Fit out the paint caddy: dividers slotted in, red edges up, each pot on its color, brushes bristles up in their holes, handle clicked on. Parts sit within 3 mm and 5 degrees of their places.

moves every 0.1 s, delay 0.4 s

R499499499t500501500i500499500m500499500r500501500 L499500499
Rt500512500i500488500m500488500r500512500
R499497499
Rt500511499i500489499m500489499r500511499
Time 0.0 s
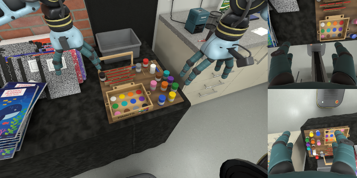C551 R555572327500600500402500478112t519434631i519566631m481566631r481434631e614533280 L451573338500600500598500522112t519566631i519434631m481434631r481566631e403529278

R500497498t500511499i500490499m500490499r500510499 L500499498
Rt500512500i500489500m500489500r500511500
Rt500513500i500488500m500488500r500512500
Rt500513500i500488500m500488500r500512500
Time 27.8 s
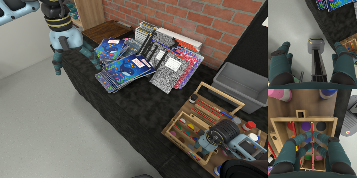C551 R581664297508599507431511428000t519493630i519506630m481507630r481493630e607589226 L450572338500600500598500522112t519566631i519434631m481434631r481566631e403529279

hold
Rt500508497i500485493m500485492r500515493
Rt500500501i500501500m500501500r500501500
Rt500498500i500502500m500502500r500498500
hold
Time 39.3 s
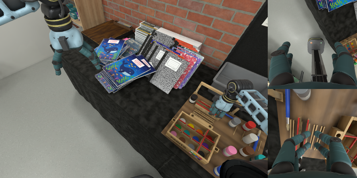C551 R613661342500600499439499421008t519488631i519512631m481512631r481488631e607592267 L450572338500600500598500522112t519566631i519434631m481434631r481566631e403529278

R500499498
R500500498
R500505499
R501511499500499500500
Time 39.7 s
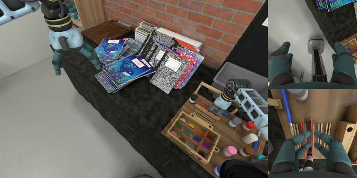C551 R615663344500600500430500428008t519488631i519512631m481512631r481488631e606593269 L450572338500600500598500522112t519566631i519434631m481434631r481566631e403529278

R501514499
R500513499
R499508498
R499503498501500500500
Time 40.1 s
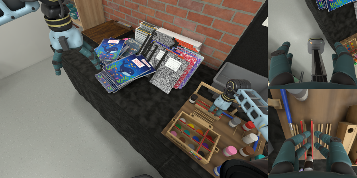C551 R615665344500600499431500428008t519488631i519512631m481512631r481488631e605593269 L450572338500600500598500522112t519566631i519434631m481434631r481566631e403529278

hold
hold
hold
hold
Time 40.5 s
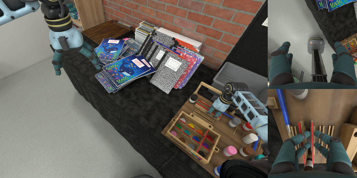C551 R615668344500600500431500428008t519488631i519512631m481512631r481488631e604594270 L450572338500600500598500522112t519566631i519434631m481434631r481566631e403529278

Rt500505500i500495500m500495500r500505500
hold
Rt500505500i500495500r500505500
Rt500499500i500499500m500499500r500505500
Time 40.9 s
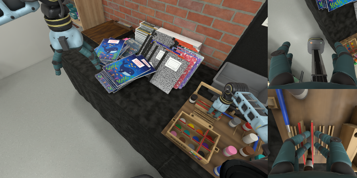C551 R615668344500600500431500428008t519488631i519512631m481512631r481488631e604594270 L450572338500600500598500522112t519566631i519434631m481434631r481566631e403529278

Rt500507497i500488495m500489495r500511495
Rt500515492i500477487m500478488r500521488
Rt500521488i500469479m500470480r500529480
Rt500519489i500470480r500528481
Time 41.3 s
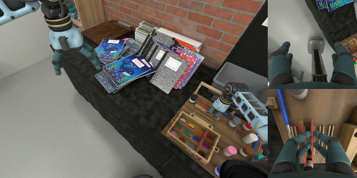C551 R615668344500600500431500428002t519491631i519509632m481509631r481492632e604594270 L450572338500600500598500522112t519566631i519434631m481434631r481566631e403529278

R499495499m500471481
R499489499
R497480496500492500500
R492470491500477500500
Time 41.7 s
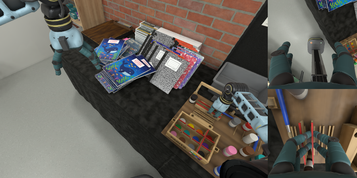C551 R615668344500600500431500428000t519493630i519507631m481508630r481494631e604594270 L450572338500600500598500522112t519566631i519434631m481434631r481566631e403529278

R484467483500465500500e518484481
R477470475500459500500e518484475
R471478469500457500500
R469485466500456501500
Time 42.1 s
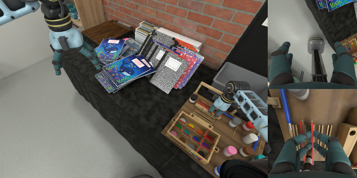C551 R614662343500600500439500421000t519493630i519507631m481508630r481494631e607592267 L450572338500600500598500522112t519566631i519434631m481434631r481566631e403529278

R467490464499456501500
R467493464499456501500
R466495463499456501500
R466497463500456501500
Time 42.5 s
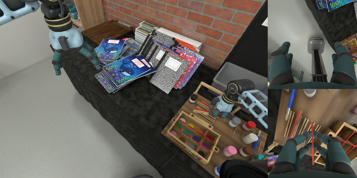C551 R605654333501600501486501401000t519493630i519507631m481508630r481494631e614586258 L450572338500600500598500522112t519566631i519434631m481434631r481566631e403529278

R467500464500457501500
R469504466500457501500
R475506473500466501500
R485504484499480500500
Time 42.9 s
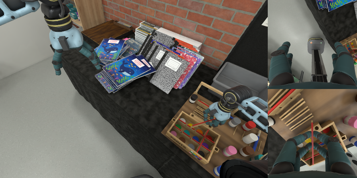C551 R594652321500600501539501408000t519493630i519507631m481508630r481494631e617581249 L450572338500600500598500522112t519566631i519434631m481434631r481566631e403529278

R494501493499492500500
R499500498
hold
hold
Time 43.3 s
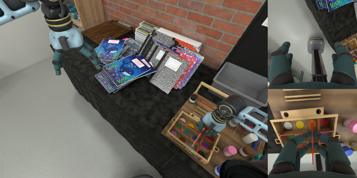C551 R585654312500600501574501432000t519493630i519507631m481508630r481494631e618578245 L450572338500600500598500522112t519566631i519434631m481434631r481566631e403529279

R493502510499501501500e499504515
R488505520499501502500
R489506519499500502500
R494505510499500501500
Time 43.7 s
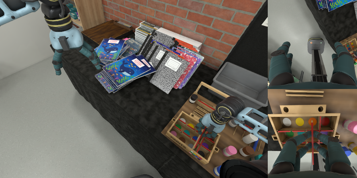C551 R585654311499600500575500434000t519493630i519507631m481508630r481494631e618577246 L450572338500600500598500522112t519566631i519434631m481434631r481566631e403529278

R498504502
R500503499
R500503499
R501502500
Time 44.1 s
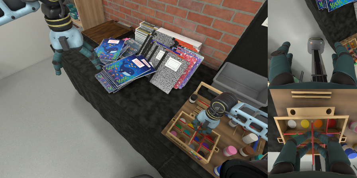C551 R581656317498600498575500434000t519493630i519507631m481508630r481494631e618579253 L450573338500600500598500522112t519566631i519434631m481434631r481566631e403529278

R500502500
R499503499501500500500
R499504498502500499500
R499505498
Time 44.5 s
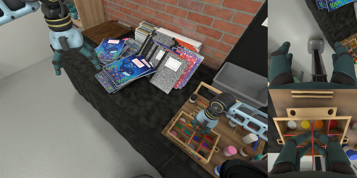C551 R582658317497600498575500433000t519493630i519507631m481508630r481494631e617580254 L450572338500600500598500522112t519566631i519434631m481434631r481566631e403529279

R499503498501500499500
R499501499501500499500
hold
Rt500517490
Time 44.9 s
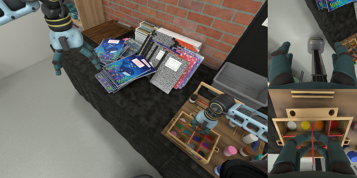C551 R582659317498600499575501433000t519493630i519507631m481508630r481494631e617580253 L450572338500600500598500522112t519566631i519434631m481434631r481566631e403529278

hold
R499500498
R499503498
R499507498501500499500
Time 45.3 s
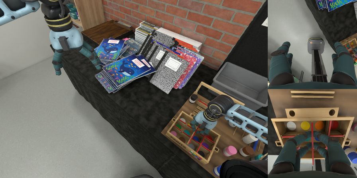C551 R581660317499600500575501433000t519493630i519507631m481508630r481494631e617580253 L450572338500600500598500522112t519566631i519434631m481434631r481566631e403529278

R499511499
R499513499
R500512499
R500511499
R500508499
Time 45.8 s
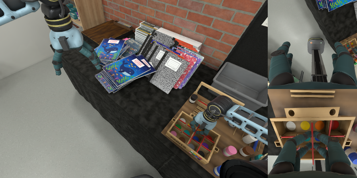C551 R581662317499600500575501433000t519493630i519507631m481508630r481494631e616581253 L450572338500600500598500522112t519566631i519434631m481434631r481566631e403529278

R499505499
hold
hold
hold
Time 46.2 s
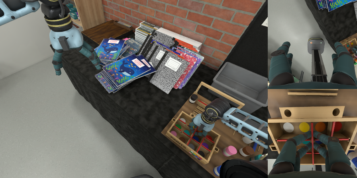C551 R581666317500600501575501433000t519493630i519507631m481508630r481494631e615584254 L450572338500600500598500522112t519566631i519434631m481434631r481566631e403529278

Rt500513494i500477486m500477487r500522487
Rt500505498i500492496m500492496r500508496
Rt500499500i500501500m500501500r500499500
Rt500497500i500503500m500503500r500497500
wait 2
R500497499500501500500
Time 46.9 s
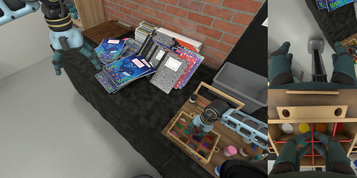C551 R581667317500600501575501433000t519492630i519508631m481508631r481493631e615584254 L450572338500600500598500522112t519566631i519434631m481434631r481566631e403529278

R502486500500504500500i500502500m500501500r500498500
R505475503501508500500t500499500r500497500
R515477511501519500500t500498500i500502500m500501500
R525486520502531500500
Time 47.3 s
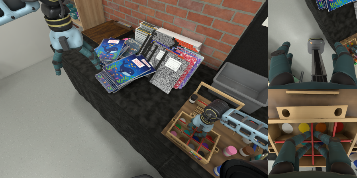C551 R581667317500600501575501433004t519490630i519510631m481511631r481490631e615584254 L450572338500600500598500522112t519566631i519434631m481434631r481566631e403529278

R532495526502539500500
R534498527503541500500t500499500
R534499527503541500500t500500501e490516507
R533499527503541499500e489516510
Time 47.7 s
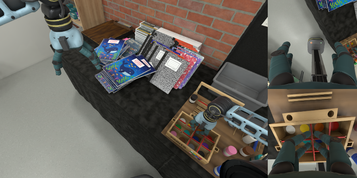C551 R585660320500600502563501423008t519488630i519512631m481512631r481488631e616582253 L450572338500600500598500522112t519566631i519434631m481434631r481566631e403529279

R533499527503541499500e489516514
R534499527503541499500
R535499528504541499500
R534500528503541499500
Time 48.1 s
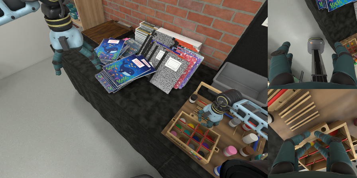C551 R597660330501600504518504402009t519487631i519512631m481512631r481488631e613587255 L450572338500600500598500522112t519566631i519434631m481434631r481566631e403529278

R532503526503541499500
R529506524503539499500
R519505516503527499500
R509502507
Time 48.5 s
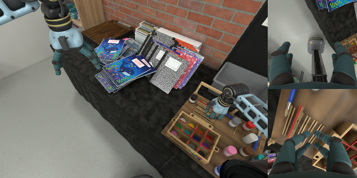C551 R609660340503600507468507406009t519488631i519512631m481512631r481488631e609591262 L450572338500600500598500522112t519566631i519434631m481434631r481566631e403529278

hold
hold
hold
R501505501498500501500
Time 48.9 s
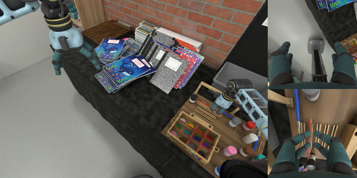C551 R619662348506600507432509427009t519488631i519512631m481512631r481488631e606593268 L450572338500600500598500522112t519566631i519434631m481434631r481566631e403529278

R503512503496500504500
R503516503494500505500
R502515502495500505500
R500510500496500503500
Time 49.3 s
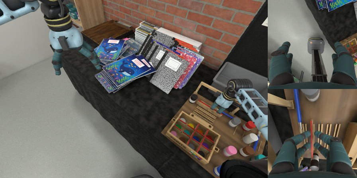C551 R619662348507599507431510428009t519488631i519512631m481512631r481488631e605593269 L450572338500600500598500522112t519566631i519434631m481434631r481566631e403529278

hold
hold
hold
R499499499501500500500
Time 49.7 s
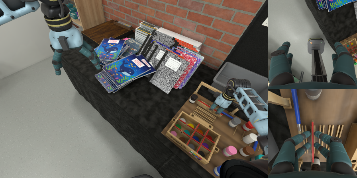C551 R620668349501600501431501428009t519488631i519512631m481512631r481488631e602594276 L450572338500600500598500522112t519566631i519434631m481434631r481566631e403529278

R499499499
hold
Rt500506500i500495500m500496500r500504500
hold
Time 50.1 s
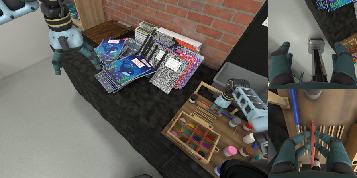C551 R620668349500600500431500428009t519488631i519512631m481512631r481488631e601594277 L450572338500600500598500522112t519566631i519434631m481434631r481566631e403529278

Rt500506499i500495500r500504500
Rt500501499i500499500m500501500r500504500
Ri500500499r500504500
Rt500502500i500497499m500498500r500501500
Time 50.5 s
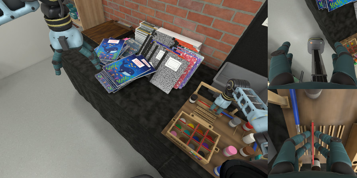C551 R620668349500600500431500428004t519491631i519510631m481510631r481489631e601594277 L450572338500600500598500522112t519566631i519434631m481434631r481566631e403529278

Rt500510496i500485493m500486494r500511494
Rt500517491i500474486m500475486r500521487
R499497498t500521488i500469480m500470481r500528481
R499491498r500527482
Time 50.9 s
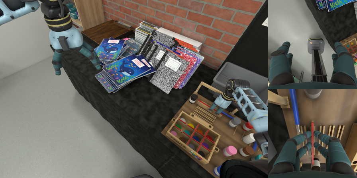C551 R620668349500600500431500428002t519492631i519510631m481511631r481493631e602594277 L450572338500600500598500522112t519566631i519434631m481434631r481566631e403529278

R499482498501499500500t500519489
R495468495503493497500e512495482
R488458491506485495500
R474465482505473496500
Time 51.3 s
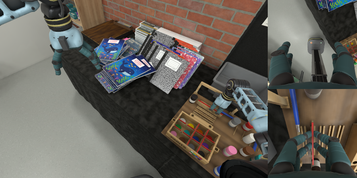C551 R620668349500600500431500428000t519494631i519508631m481508630r481494630e602594276 L450572338500600500598500522112t519566631i519434631m481434631r481566631e403529278

R462479474502462498500
R454492469499455499500
R452497468498452500500e510492477
R451500468497451501500
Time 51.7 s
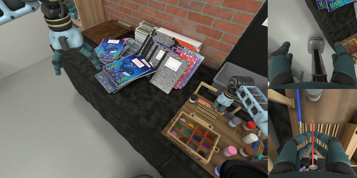C551 R618657347504600505440507420000t519494630i519508631m481508630r481494630e608591267 L450572338500600500598500522112t519566631i519434631m481434631r481566631e403529278

R451500468497451501500
R451499467497451501500
R451499467497452501500
R451499467497452501500
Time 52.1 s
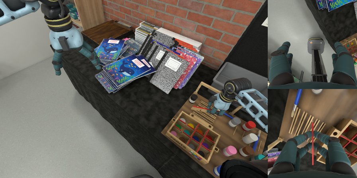C551 R602654337503600507489507401000t519494630i519508631m481508630r481494630e613588258 L450572338500600500598500522112t519566631i519434631m481434631r481566631e403529278

R454500469498455501500
R468500478498468501500
hold
hold
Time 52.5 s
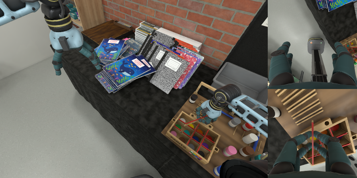C551 R585654326500600504547504412000t519494630i519508631m481508630r481494630e616583255 L450572338500600500598500522112t519566631i519434631m481434631r481566631e403529278

R499499498500499501500
hold
hold
R493502511498499500500e492513512
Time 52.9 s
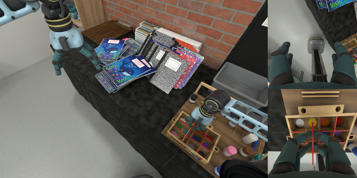C551 R575654320498600502574502433000t519494630i519508631m481508630r481494630e617581256 L451573338500600500598500522112t519566631i519434631m481434631r481566631e403529278

R487505520497499500500
R487506519
R493505510498499501500
R497504502
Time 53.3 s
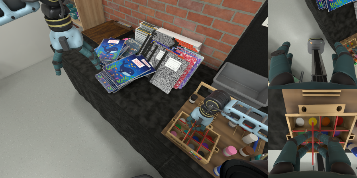C551 R575654320498600501575503434000t519494630i519508631m481508630r481494630e616582257 L450572338500600500598500522112t519566631i519434631m481434631r481566631e403529278

R500504499500500500500
R500503499
R500503500
R500502500501500500500
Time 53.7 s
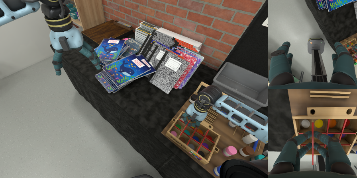C551 R572656325497600498576501435000t519494630i519508631m481508630r481494630e612587262 L451573338500600500598500522112t519566631i519434631m481434631r481566631e403529278

R500503499
R499504498502500499500
R499505498502500498500
hold
